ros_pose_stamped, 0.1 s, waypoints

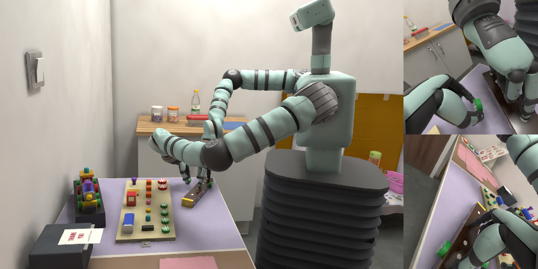R 392 112 38, 0 0 -100, 12 99 0, 57, tips 13 -10 103, 13 82 105, 6 36 62. L 456 109 29, -42 12 -90, -5 99 15, 10, tips 13 -23 104, 13 -54 105, 6 -37 55. Base. Camera 145 1145 517, 24 -93 -27, -96 -26 5
right_pose: {position: {x: 0.3917, y: 0.1120, z: 0.0381}, orientation: {x: 0.062, y: 0.998, z: 0.001, w: 0.000}}
right_gripper: {position: 0.0569}
right_thumb: {thumb_x: 0.0126, thumb_y: -0.0102, thumb_z: 0.1033}
right_index: {index_x: 0.0128, index_y: 0.0823, index_z: 0.1053}
right_middle: {middle_x: 0.0056, middle_y: 0.0362, middle_z: 0.0621}
left_pose: {position: {x: 0.4557, y: 0.1092, z: 0.0289}, orientation: {x: 0.038, y: -0.975, z: -0.067, w: 0.211}}
left_gripper: {position: 0.0096}
left_thumb: {thumb_x: 0.0128, thumb_y: -0.0232, thumb_z: 0.1040}
left_index: {index_x: 0.0128, index_y: -0.0537, index_z: 0.1052}
left_middle: {middle_x: 0.0056, middle_y: -0.0371, middle_z: 0.0552}
base: {forward: 0.0000, left: 0.0000, turn_left: 0.000}

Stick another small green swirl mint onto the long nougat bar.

right_pose: {position: {x: 0.3917, y: 0.1096, z: 0.0324}, orientation: {x: 0.066, y: 0.998, z: -0.010, w: -0.003}}
right_gripper: {position: 0.0424}
right_thumb: {thumb_x: 0.0126, thumb_y: -0.0102, thumb_z: 0.1037}
right_index: {index_x: 0.0133, index_y: 0.0738, index_z: 0.1072}
right_middle: {middle_x: 0.0056, middle_y: 0.0370, middle_z: 0.0614}
left_pose: {position: {x: 0.4418, y: 0.0823, z: 0.0214}, orientation: {x: 0.001, y: -0.937, z: -0.064, w: 0.344}}
left_gripper: {position: 0.0000}
left_thumb: {thumb_x: 0.0126, thumb_y: -0.0294, thumb_z: 0.1030}
left_index: {index_x: 0.0136, index_y: -0.0480, index_z: 0.1040}
left_middle: {middle_x: 0.0055, middle_y: -0.0371, middle_z: 0.0551}
base: {forward: -0.0003, left: 0.0001, turn_left: 0.000}
